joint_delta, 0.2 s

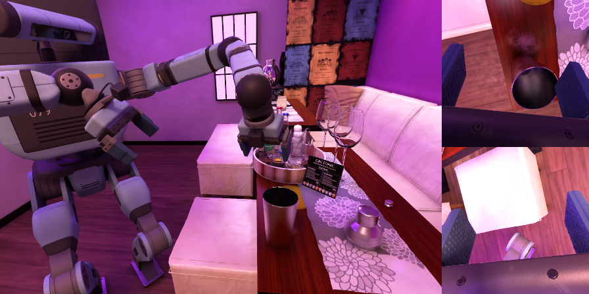R joints 95 16 -89 105 -108 56 -117, 538 115 1041, 33 56 -76, 61 -74 -28, 94. L joints 108 39 -119 81 94 -96 -28, 678 385 982, -13 38 -91, 91 40 4, 94. Torso joints 217. Camera 1031 -8 1207, -76 54 -37, 60 80 -6

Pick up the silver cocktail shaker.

R430494480491356366457500 L467450501430476512420500
